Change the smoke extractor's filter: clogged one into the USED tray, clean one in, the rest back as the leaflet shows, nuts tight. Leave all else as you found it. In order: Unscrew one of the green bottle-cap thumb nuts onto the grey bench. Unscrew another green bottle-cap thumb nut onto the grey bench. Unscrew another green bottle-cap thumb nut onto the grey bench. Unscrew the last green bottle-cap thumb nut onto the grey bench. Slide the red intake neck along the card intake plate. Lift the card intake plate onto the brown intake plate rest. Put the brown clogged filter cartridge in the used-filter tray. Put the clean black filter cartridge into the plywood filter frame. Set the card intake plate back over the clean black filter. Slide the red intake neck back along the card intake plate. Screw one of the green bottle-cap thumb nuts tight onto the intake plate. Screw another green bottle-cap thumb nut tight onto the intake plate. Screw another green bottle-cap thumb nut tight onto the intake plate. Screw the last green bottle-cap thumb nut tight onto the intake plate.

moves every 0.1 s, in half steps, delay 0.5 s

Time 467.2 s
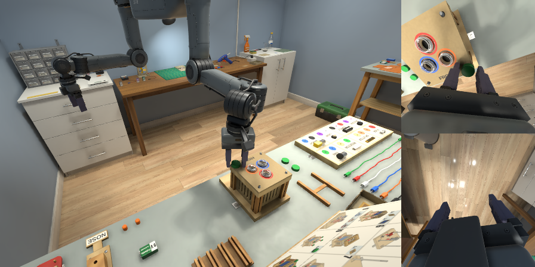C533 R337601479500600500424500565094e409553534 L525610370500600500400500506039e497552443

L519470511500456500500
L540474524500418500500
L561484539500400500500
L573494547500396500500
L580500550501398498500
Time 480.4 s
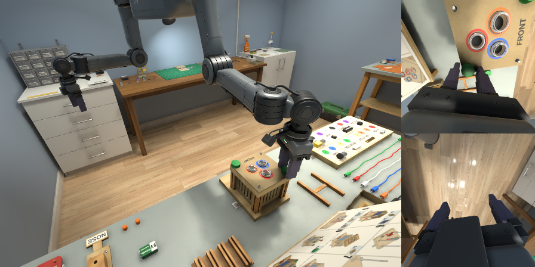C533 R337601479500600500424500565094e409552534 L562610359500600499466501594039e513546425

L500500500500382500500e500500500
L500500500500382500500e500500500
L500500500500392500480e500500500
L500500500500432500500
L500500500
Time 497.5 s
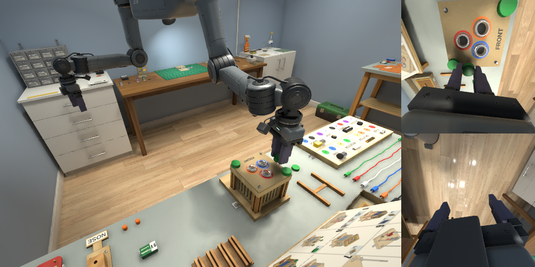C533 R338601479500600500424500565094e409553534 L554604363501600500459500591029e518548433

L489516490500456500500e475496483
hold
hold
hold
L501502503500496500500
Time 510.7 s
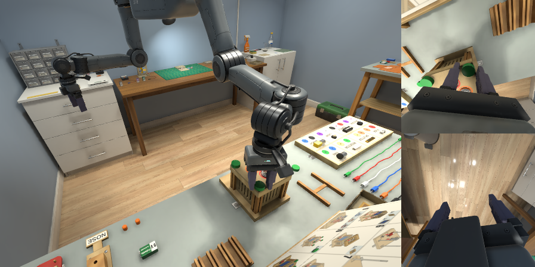C533 R338601478500600500424500565094e409553534 L538610346500600500400500494039e521544423

L498500499500384500500
L498500499500384500500
L500500500501384498500
L502500501501382498500
L500500500500382500500
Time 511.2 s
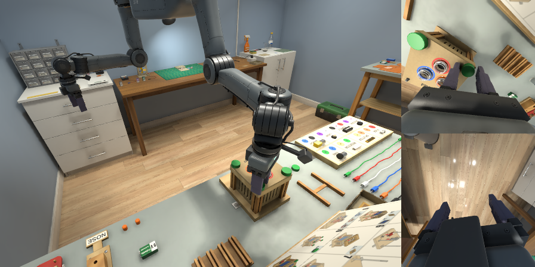C533 R338601478500600500424500565094e409553534 L538610346500600500458500409039e513547428

L499500502500384500500
L500500500501384498500
L503500499501384498500
L503500499500384500500
L500500500500382500500
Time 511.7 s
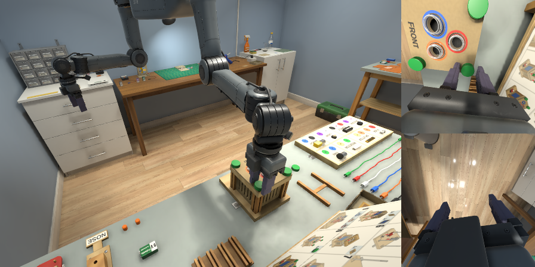C533 R338601479500600500424500565094e409553534 L538610345500600500563500423039e510549431

L498500499500382500500
L500500500500384500500
L500500500500384500500
L500500500501384498500
L500500500501382498500e494488466
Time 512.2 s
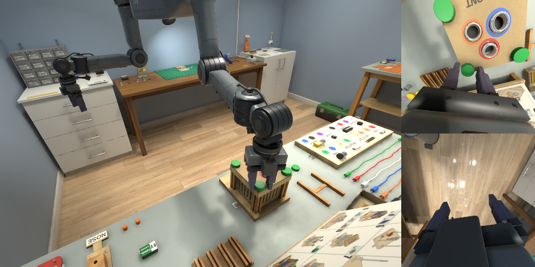C533 R338601479500600500424500565094e409553534 L538610346500600500597500523039e508548430

L502500501500382500500
L500498500500384500500
L500500500502384501500e488484465
L500500500500384500500e494492481
L500500500500384500500e497498492
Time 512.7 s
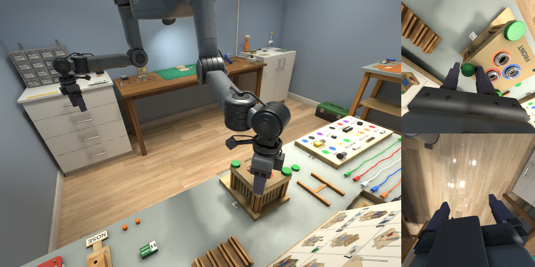C533 R337601479500600500424500565094e409553534 L538610346500600500522500597039e507546424

L499500502500382500500e501500498
L500500500500382500500e503500504
L500500500500384500500e502498501
L500500500500392500480e500498500
L500500500500432500500
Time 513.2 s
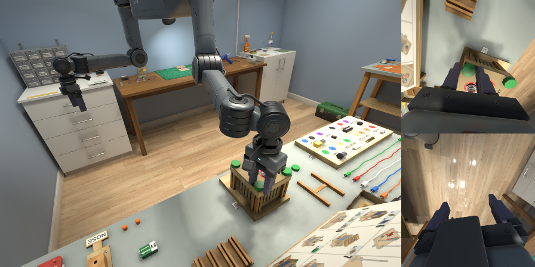C533 R338601478500600500424500565094e409553534 L538610345500600500422500563039e504544417

L500500500500476500500
hold
L500500500
hold
hold
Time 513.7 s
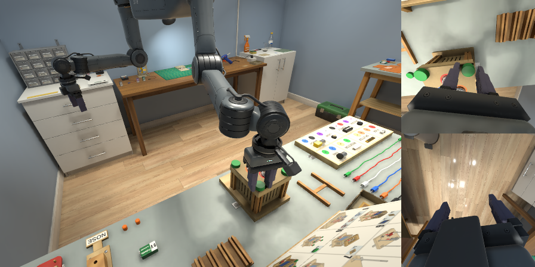C533 R337601478500600500424500565094e409552534 L538610345500600500406500465039e504543417

hold
L500500500500550500500
L500500500500600500500
L500500500500616500500
L500500500500618500500
L502500501500620500500
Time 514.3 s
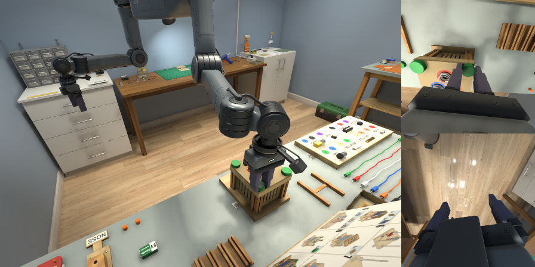C533 R337601478500600500424500565094e409553534 L538610346500600500408500461029e504543417

L502500501500620500500
L502500501500618500500
L502500501500618500500
L500500500501620498500
L503500499501618498500
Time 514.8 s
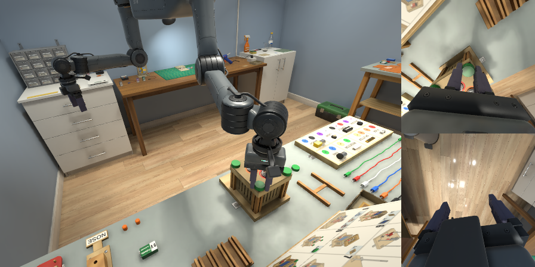C533 R337601479500600500424500565094e409553534 L538610346500600500413500549029e507547425

L503500499500618500500
L503500499500618500500
L501500498500618500500
L501500498500618500500
L501500498500618500500
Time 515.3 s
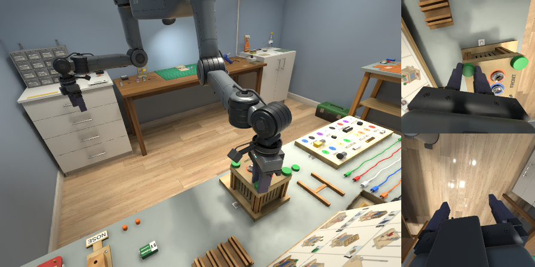C533 R338601479500600500424500565094e409553534 L538610346500600500507500600029e508549430

L501500498500620500500
L501500498500618500500
L501500498500618500500e520494485
L501500498498618499500
L501500498498618499500
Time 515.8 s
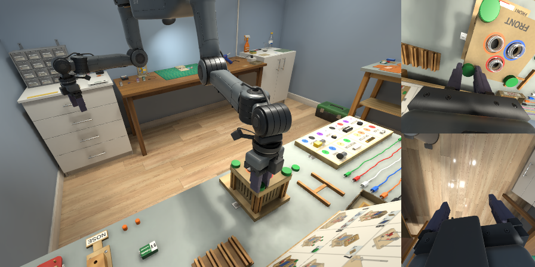C533 R338601479500600500424500565094e409553534 L538610346500600500593500538029e510549431

L501500498500618500500
L501500498500618500500
L501500498498618499500
L500500500500618500500e536486484
L500500500500620500500e524490492
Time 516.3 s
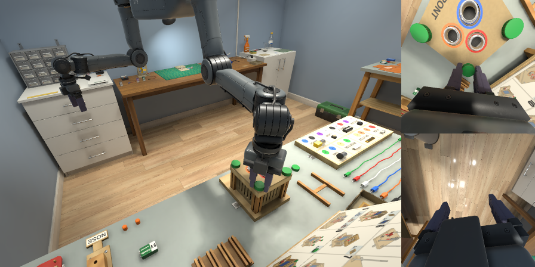C533 R338601478500600500424500565094e409553534 L538610346500600500575500433029e514547427

L500500500500618500500e509498500
L500500500500618500500e502500501
L500500500500620500500e502500501
L500500500500620500500e500502500
L500500500500610500510e503500499
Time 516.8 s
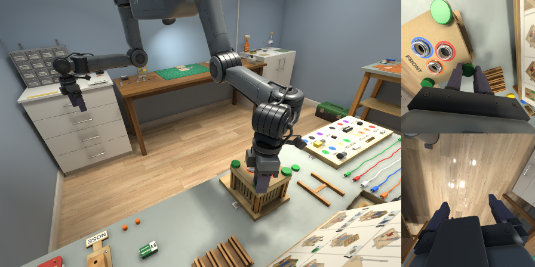C533 R338601478500600500424500565094e409553534 L538610346500600500472500404029e522543423

L500500500500572500500
hold
L500500500500508500500
hold
hold
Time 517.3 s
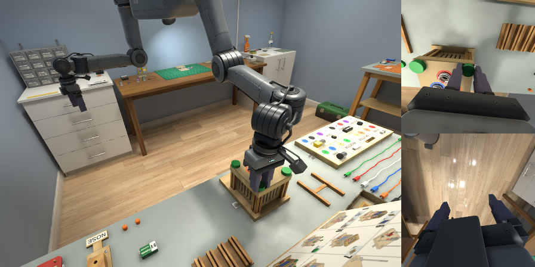C533 R337601478500600500424500565094e409553534 L538610346500600500402500479030e522544423

hold
hold
L500488500e478506500
L504476502500492500500e458512500
L518472518500452500500
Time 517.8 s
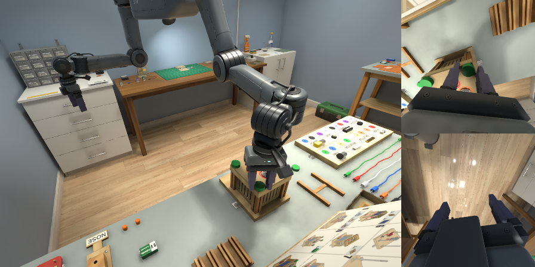C533 R337601479500600500424500565094e409553534 L538610346500600500400500502039e523543423

L540474537500410500500
L561484558500392500500
L572494571500388500500
L579500576501388498500
L579500576501390498500
L580500574500390500500
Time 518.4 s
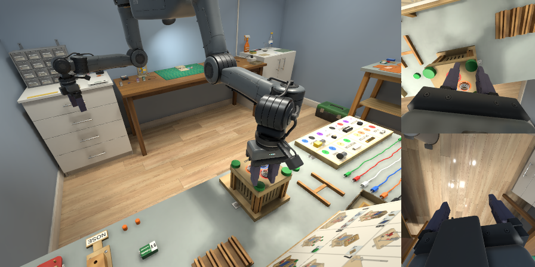C533 R337601478500600500424500565094e409553534 L542604349500600500406500467039e513546425

L580500574500390500500
L580500574503390499500
L578502573503390499500
L575516570500390500500
L569536564500390500500
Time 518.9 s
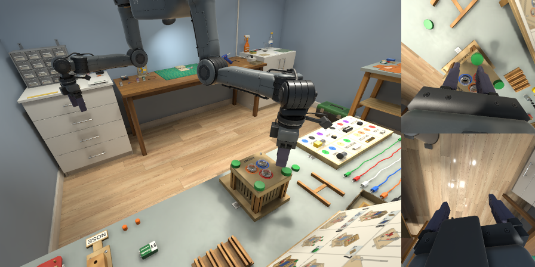C533 R337601479500600500424500565094e409553534 L563604369500600499483499401039e509550436

L552564549501390498500
L537586534501388498500
L520596519501390498500
L509592509501390498500
L503576504500390500500
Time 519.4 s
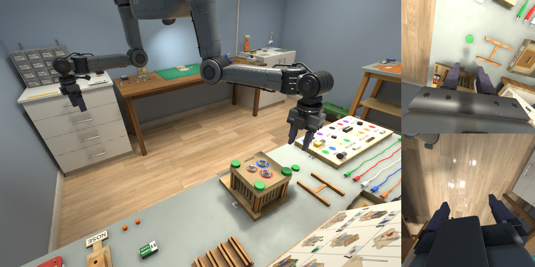C533 R338601479500600500424500565094e409553534 L584608389499600500578501437039e514551443

L500556500500398500500
L497530496501436498500
L497510496
hold
hold
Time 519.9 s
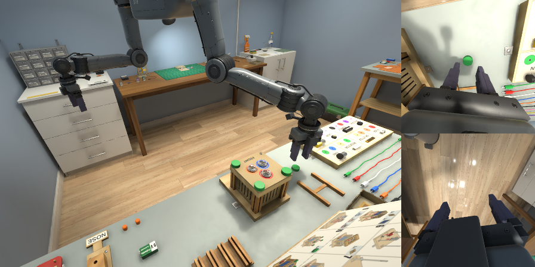C533 R337601479500600500424500565094e409553534 L590631395499600500593501538039e518550442

hold
L500500500500500500500
L500506500
L498518499
L499524497
L498524499
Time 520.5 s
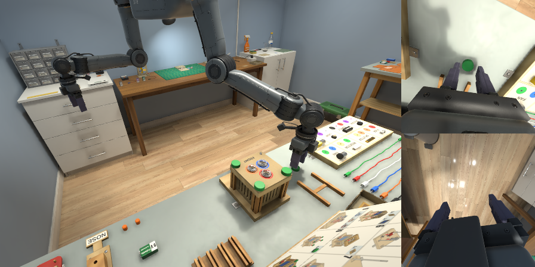C533 R338601479500600500424500565094e409553534 L590635394500600500579500562039e518550439

L500518500
L500510500
L500504500500500500480
L500502500
hold
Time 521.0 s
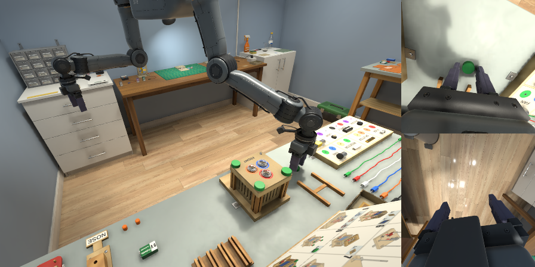C533 R338601478500600500424500565094e409553534 L590639394500600500578500562039e519549438

hold
hold
hold
hold
hold
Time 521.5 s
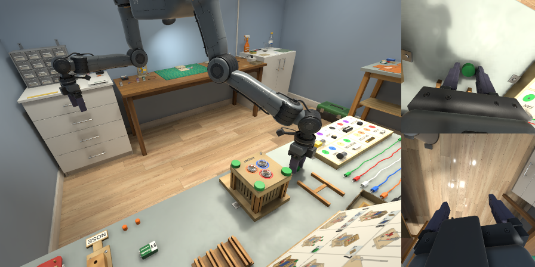C533 R337601479500600500424500565094e409553534 L590641394500600500578500562039e520549437

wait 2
L500470500500462500500e483500489
L500434500500424500500e471502486
L495406497500408500500
L489390499502408501500
L476384495502408501500
L460390487500408500500
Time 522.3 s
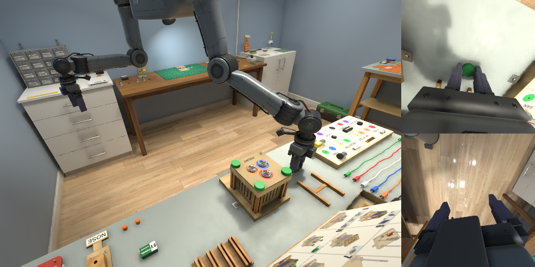C533 R338601479500600500424500565094e409553534 L590638394500600500571500570029e518549437

L428420479499406502500
L399454473499406502500
L385482471499408502500e506502552
L385496471499408502500e492502539
L399504474499408502500e486504524
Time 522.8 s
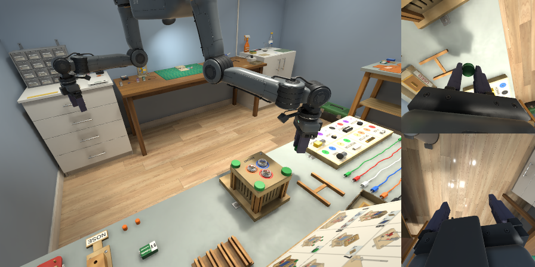C533 R338601478500600500424500565094e409553534 L585610393501600500493500600029e517550444

L419508479499408502500e480504515
L445516485499408502500e472506502
L467520491499414502500e472504493
L485514495500446500500
hold
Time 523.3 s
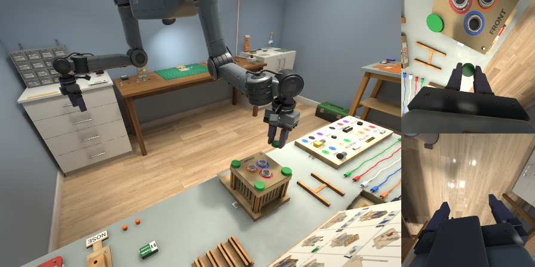C533 R337601479500600500424500565094e409553534 L557604385501600500419501559029e518551456

L502500501500498500500
hold
hold
L500504500500496500500
L501506503500490500500
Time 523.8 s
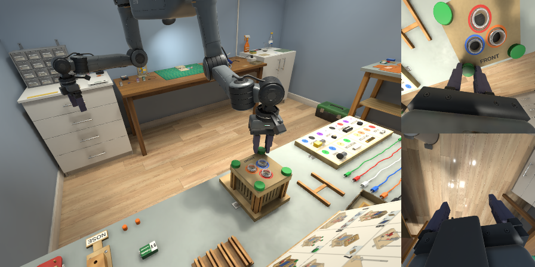C533 R337601478500600500424500565094e409553534 L548607383500600500400500504029e514552455

L501506503500480500500
L500504500500468500500e492502498
L501504498500452500500
L500504500500440500500e492500498
L500504500500434500500e489500499
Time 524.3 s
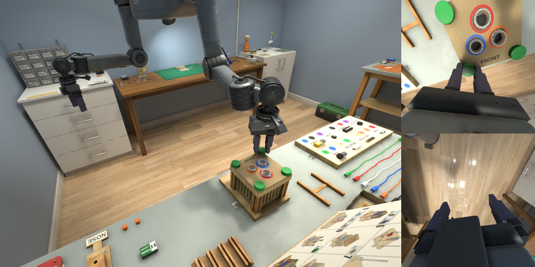C533 R337601478500600500424500565094e409553534 L549608383500600500400500500029e513552455

L500506500500434500500e487502498
L502504501500458500500
L501504503500482500500
hold
hold
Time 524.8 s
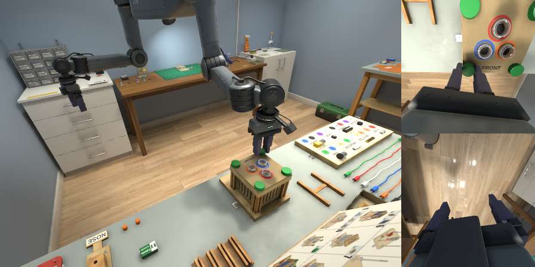C533 R337601478500600500424500565094e409553534 L548609383500600500411500455029e511552454

L499504502500550500500
L499504502500600500500
L499504502501618498500
L499504502501620498500
L500504500501620498500
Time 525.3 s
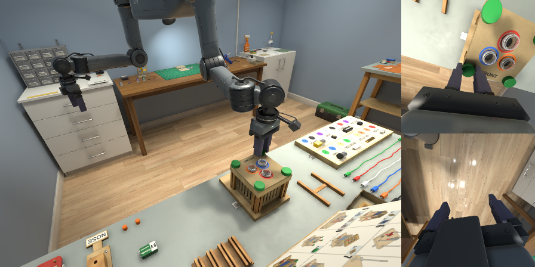C533 R338601478500600500424500565094e409553534 L549609383500600500421500439029e510552454

L500502500500620500500
L502502501500622500500
L502502501498622499500
L502502501498620499500
L500502500498620499500
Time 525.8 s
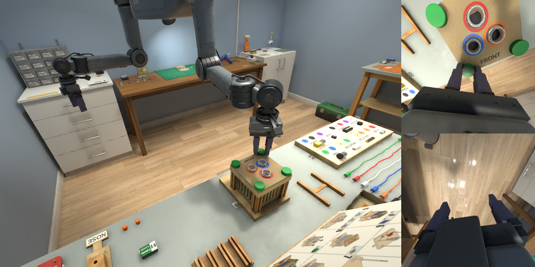C533 R338601478500600500424500565094e409553534 L548609383500600500407500535029e505552458

L500502500498620499500
L500502500498620499500
L500502500498622499500
L500502500500622500500
L500502500500620500500
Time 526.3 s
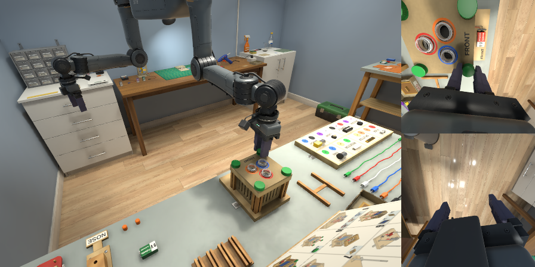C533 R337601479500600500424500565094e409553534 L548609383500600500491500600029e501553459

L500502500500620500500
L500502500500620500500
L500502500499620502500
L500502500499620502500e499500470
L500502500500620500500
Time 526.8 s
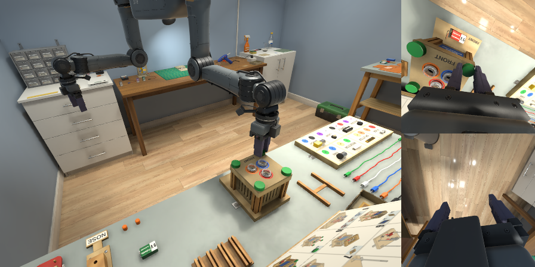C533 R338601479500600500424500565094e409553534 L548609383500600500586500551029e498553458

L500502500500618500500
L500502500502618501500
L500502500502620501500
L500502500500620500500
L500502500500618500500e505500485
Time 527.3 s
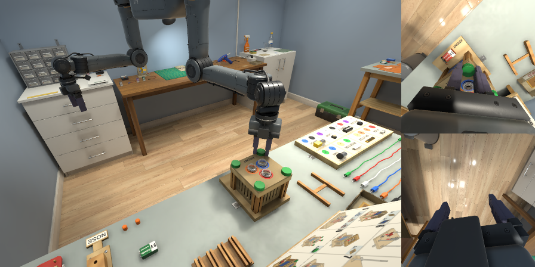C533 R338601478500600500424500565094e409552534 L549610383500600500583499445029e497552453

L500502500501618498500e502500496
L500502500501618498500e503500499
L500502500501616498500e504498502
L500502500501616498500e505498504
L500502500501610498510e504498500
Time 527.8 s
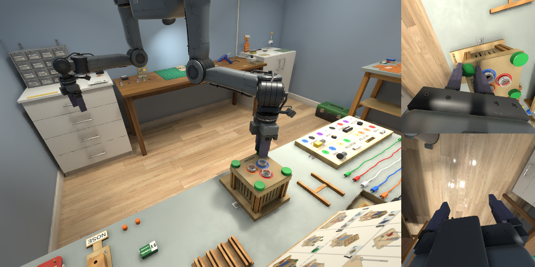C533 R338601478500600500424500565094e409552534 L549610383500600500487499401029e498552446

L500502500501568498500
L500502500501524498500
hold
L502498501500492500500
L500498500500450500500
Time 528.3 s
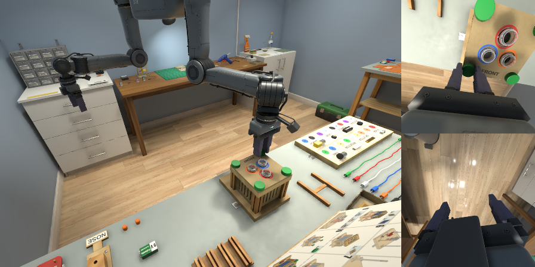C533 R338601478500600500424500565094e409553534 L549610383500600500406500466029e498552445

L500500500500404500500
L499500502500386500500
L499500502500382500500
L500500500500382500500
L500500500500384500500
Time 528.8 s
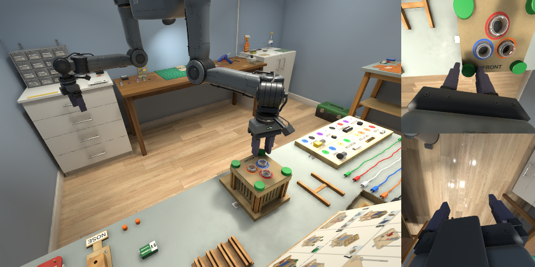C533 R338601478500600500424500565094e409553534 L549610383500600500408500461039e498552445

L500500500500384500500
L500500500501382498500
L500500500501382498500
L500500500500384500500
L500500500500384500500
